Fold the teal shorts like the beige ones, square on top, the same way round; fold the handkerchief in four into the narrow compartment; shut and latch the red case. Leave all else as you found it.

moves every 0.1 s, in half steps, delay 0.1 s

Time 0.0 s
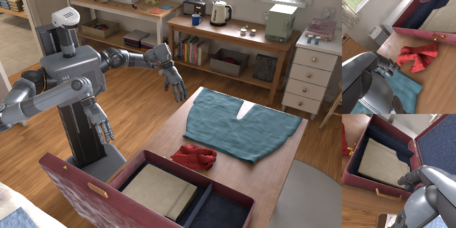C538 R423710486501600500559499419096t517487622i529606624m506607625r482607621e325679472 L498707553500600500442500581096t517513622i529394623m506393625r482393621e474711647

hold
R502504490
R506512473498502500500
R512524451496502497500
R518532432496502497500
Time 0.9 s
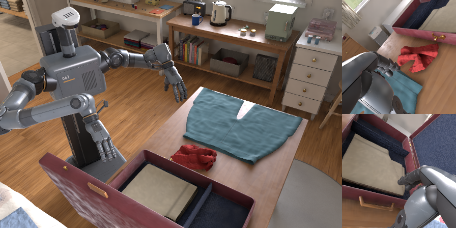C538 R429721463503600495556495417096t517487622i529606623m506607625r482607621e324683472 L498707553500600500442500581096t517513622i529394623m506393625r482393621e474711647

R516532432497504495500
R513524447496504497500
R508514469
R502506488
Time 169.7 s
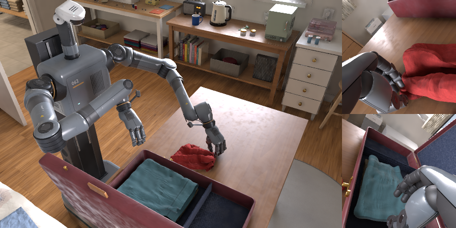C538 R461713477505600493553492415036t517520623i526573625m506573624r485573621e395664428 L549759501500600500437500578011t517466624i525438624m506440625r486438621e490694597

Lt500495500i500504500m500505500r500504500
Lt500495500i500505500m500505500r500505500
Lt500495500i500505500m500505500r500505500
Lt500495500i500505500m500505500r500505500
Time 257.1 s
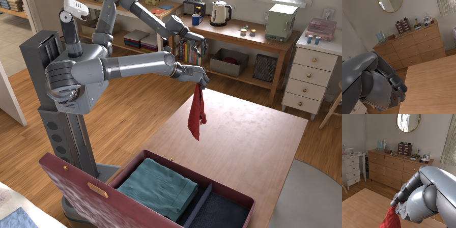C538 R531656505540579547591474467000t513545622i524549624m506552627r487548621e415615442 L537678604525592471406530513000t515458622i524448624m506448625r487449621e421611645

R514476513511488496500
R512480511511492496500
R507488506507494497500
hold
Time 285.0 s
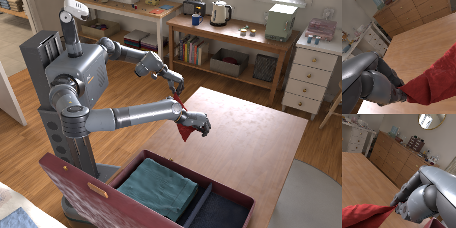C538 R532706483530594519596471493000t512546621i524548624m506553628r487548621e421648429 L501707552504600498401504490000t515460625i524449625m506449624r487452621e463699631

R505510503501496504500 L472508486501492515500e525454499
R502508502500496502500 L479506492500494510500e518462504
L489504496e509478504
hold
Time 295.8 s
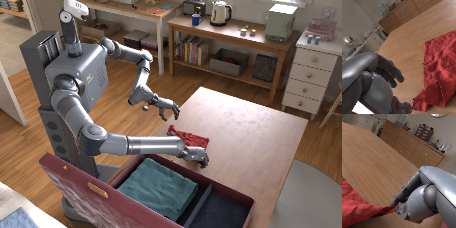C538 R531753480526594520596474495000t512546621i524548624m506553628r487548621e428672432 L496745553521598501402521495040t517482623i526425625m506425625r485425621e454701642

L527480495501526506500
L539480488501530506500
L547482481501530506500
L556484477501528506500e523464498
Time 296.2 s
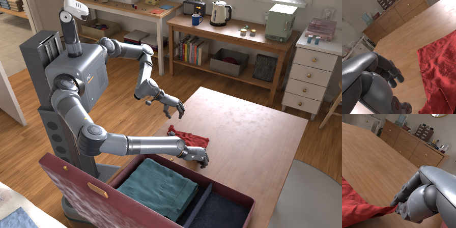C538 R531753480526594519596474495000t512546621i524548624m506553628r487548621e428672432 L502741551516599499402516513040t517482623i526425625m506425625r485425621e455695645

L559484473501528506500
L559486471501530506500
L555490470501530506500
L550494473501530504500
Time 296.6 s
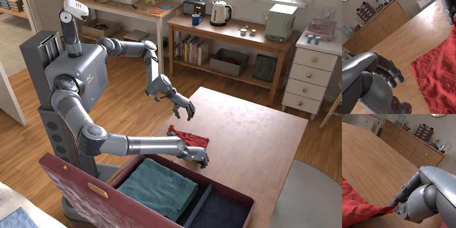C538 R531753480526594519596474495000t512546621i524548624m506553628r487548621e428672432 L514738545511599497407511535040t517482623i526425625m506425625r485425621e461688643

L546498475501530504500
L540500475501530504500
L536502475502528502500
L534506474504528503500e524480474
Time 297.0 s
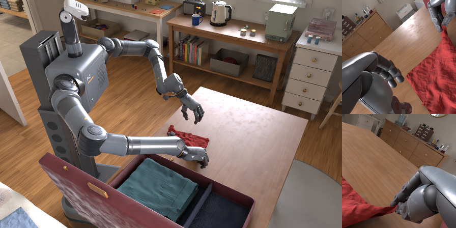C538 R531753480526595519596474495000t512546621i524548624m506553628r487548621e428672432 L525738538506600496418507557040t517482623i526425625m506425625r485425621e466684638

L530508471504530503500
L528510471502530502500
L528512471502530502500
L526514471504530503500
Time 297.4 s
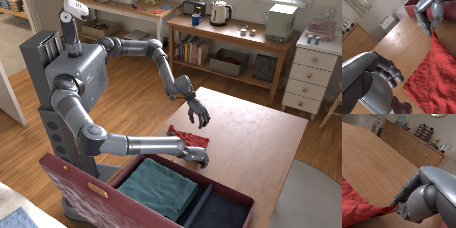C538 R531753480526594519596474495000t512546621i524548624m506553628r487548621e428672432 L531740532503600497433504574040t517482623i526425625m506425625r485425621e472680630

L524518470504530503500
L523520468504530503500
L520520469502528502500
L515518475502522502500
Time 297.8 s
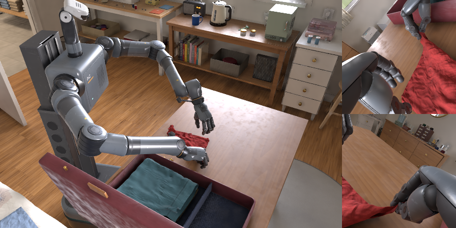C538 R531753480526595519596474495000t512546621i524548624m506553628r487548621e428672432 L536744525500600499451501587040t517482623i526425625m506425625r485425621e476679620

L510514482502516500500
L504508491500510500500
L500502498
hold
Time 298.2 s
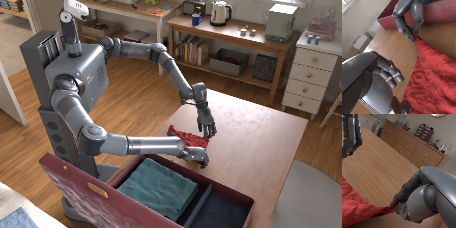C538 R531753480526594519596474495000t512546621i524548624m506553628r487548621e428672432 L538747523500600500458500591040t517482623i526425625m506425625r485425621e477680616

hold
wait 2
L500510502
L500522502
L497532504
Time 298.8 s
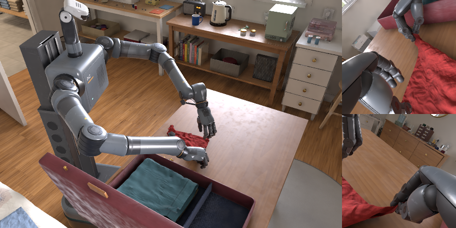C538 R531753480526594519596474495000t512546621i524548624m506553628r487548621e428672432 L538748523500600500458500591040t517482623i526425625m506425625r485425621e477681616

L497538504
L498534502e499510494
L500526502
L500520502
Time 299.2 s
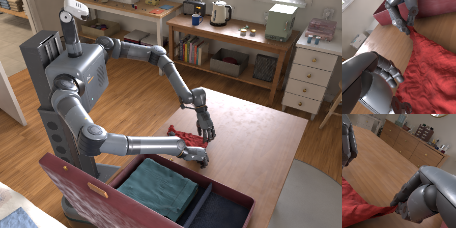C538 R531753480526594519596474495000t512546621i524548624m506553628r487548621e428672432 L537755523500600500458500591040t517482623i526425625m506425625r485425621e477683614

L498518500
L500512500
L500508500
L500506500
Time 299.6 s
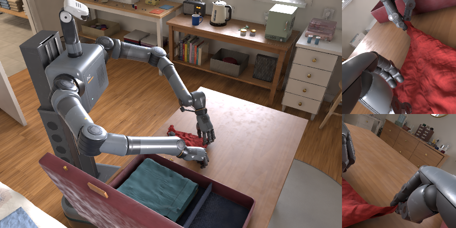C538 R531753480526594519596474495000t512546621i524548624m506553628r487548621e428672432 L537758524500600500458500591040t517482623i526425625m506425625r485425621e476685614

hold
Li500499500
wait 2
L500504500t500495500i500505500m500505500r500504500
hold
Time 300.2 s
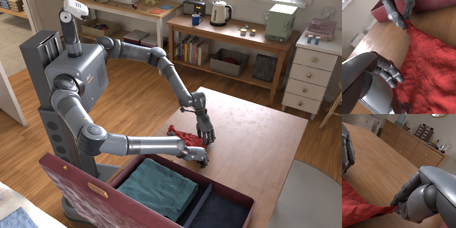C538 R531753480526594519596474495000t512546621i524548624m506553628r487548621e428672432 L537759524500600499458501591038t517481623i526426625m506426624r485425621e476685614

L500504502500500500500m500505500r500504500
L500504502t500496500i500505500m500505500r500504500
Li500505500m500505500r500504500
Lt500496500i500505500m500505500r500504500
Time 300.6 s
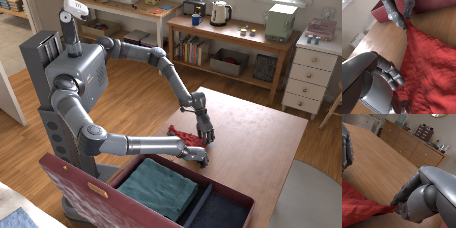C538 R531753480526594519596474495000t512546621i524548624m506553628r487548621e428672432 L537759524500600499458501591029t517477623i525432625m506432624r485430621e476685614

Lt500496500i500505500m500505500r500504500
Lt500496500i500505500m500505500r500504500
Lt500496500i499505500m500505500r500504500
Lt500495500i499506500m500505500r500504500
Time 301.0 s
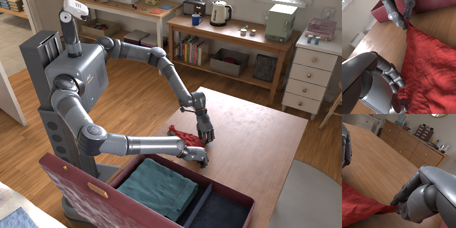C538 R531753480526594519596474495000t512546621i524548624m506553628r487548621e428672432 L537759524500600499458501591018t517473624i525438625m506439625r486436621e476685614

Lt500495500i499506500m500505500r500504500
Lt500495500i499506500m500505500r500504500
Lt500495500i499506500m500505500r500504500
Lt500495500i499507500m500505500r500504500
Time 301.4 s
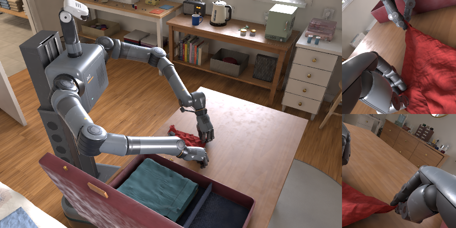C538 R531753480526594519596474495000t512546621i524548624m506553628r487548621e428672432 L537759523500600499458501591006t517468624i524444625m506445625r486441621e476685614

L500506502500500500500t500495500i499507499m500505500r500504500
Lt500495500i499506499m500506500r500504500
Lt500494500r500504500
Lt500494500i500503499r500504500
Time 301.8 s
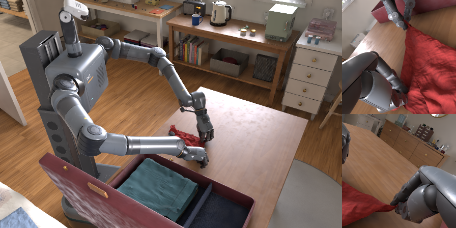C538 R531753480526594519596474495000t512546621i524548624m506553628r487548621e428672432 L537759523500600499458501591000t517464624i524449625m506451625r487446621e476685614

Lt501493498i500505499m500503499r501507500
Lt502486495i499510496m500505497
Lt502479492i499514494m500507496
L500506502t503477491
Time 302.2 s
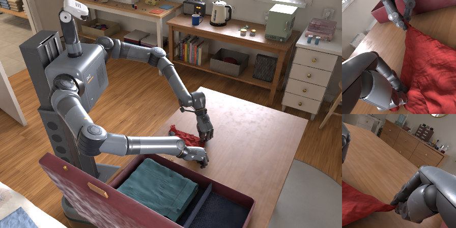C538 R531753480526594519596474495000t512546621i524548624m506553628r487548621e428672432 L537759523500600499458501591000t516464624i524451624m506453625r487452621e476685614

hold
hold
R502498500 L500502502500498500500t503478492
L500496502498496500500i499514494
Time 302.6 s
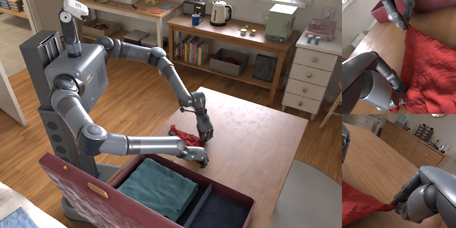C538 R531753480526594519596474495000t512546621i524548624m506553628r487548621e428672432 L537759523500600499458501591000t516463624i524449625m506453625r487453621e476685614

R500494502500502500500 L501488504496494497500
R499488504 L501478504496492497500
R499484506 L499474506498492498500
R499482506500502500500 L499472506498492500500
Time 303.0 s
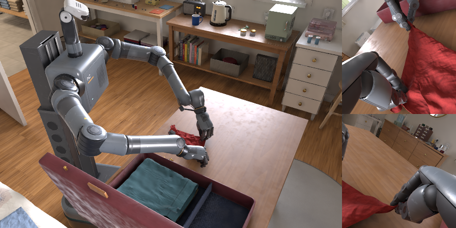C538 R532751481527594519596474494000t512546621i524548624m506553628r487548621e427672432 L537756524502600497454503589000t516463624i524449625m506453625r487453621e476685616

R499480506 L500470508496490499500
R498478508500502500500 L500466510496488497500
R496472511498502500500 L498462512497484495500
R493466515498504500500 L497458514495480495500
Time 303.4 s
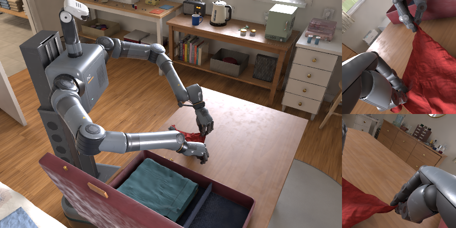C538 R531746482527594519596474492000t512546621i524548624m506553628r487548621e426670431 L537748526504600495445506583000t516463624i524449625m506453625r487453621e474683623

R493460517 L496454518495480497500e489490533
R490456518500504500500 L496450522495480497500e489486533
R490450520 L495448524497480495500e487488534
R490448520498502502500 L493448525497480495500e488490530
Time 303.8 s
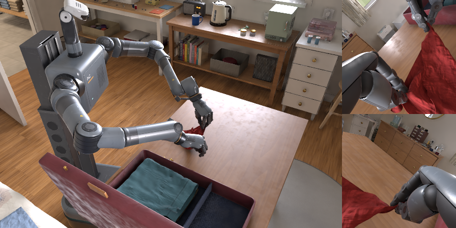C538 R529738486528594518596474490000t512546621i524548624m506553628r487548621e426667430 L537738530508599492435511575000t516463624i524449625m506453625r487453621e472681628

R490446520498504502500 L493444525495480497500e485486534
R487446522 L495442525495480497500
R489446522500504500500 L495446525497480495500
R490448520 L495446524497478495500
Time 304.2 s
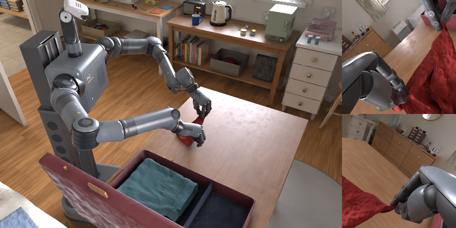C538 R527726491528595516596474488000t512546621i524548624m506553628r487548621e425662429 L535726535512599490424515563000t516462624i524449625m506453625r487453621e470679635

R492450519498502500500 L494448521496478497500
R494450517498504502500 L496448520496480497500
R494448517 L496446520499480496500
R494448519500502500500 L496448520499480496500
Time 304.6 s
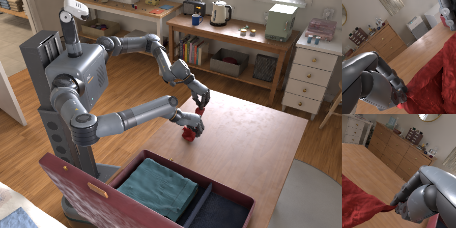C538 R526713495528595515595474485000t512546621i524548624m506553628r487548621e425657430 L534713541517598490415519548000t516461624i524449625m506455624r487453621e467675640

R494448517500502500500 L494448517499480496500e498476508
R495448515 L494448517499480496500
R495448515498504500500 L496446518499480496500
R494448517 L496448518498480498500
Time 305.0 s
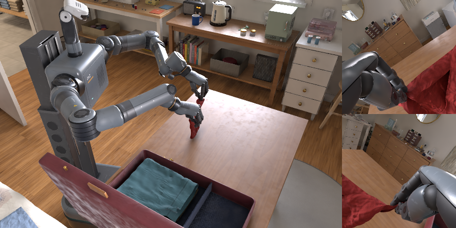C538 R525702498529595514595474483000t512546621i524548624m506553628r487548621e426652431 L534702545522597492409523535000t516461624i524449625m506455624r487453621e467671642

R496446518498502502500 L496448518498480498500
R496448518500502502500 L494450517499480496500
R497458514500502500500 L495458513501484496500
R498470508500502500500 L498470510500488498500
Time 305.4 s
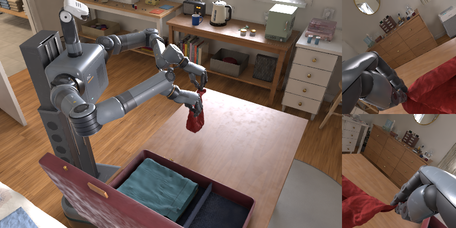C538 R524692502528595513595474482000t512546621i524548624m506553628r487548621e427649432 L533692548525597494406526522000t516461624i524449625m506455624r487453621e467668642

R499484504 L499484504
hold
R500500500
hold
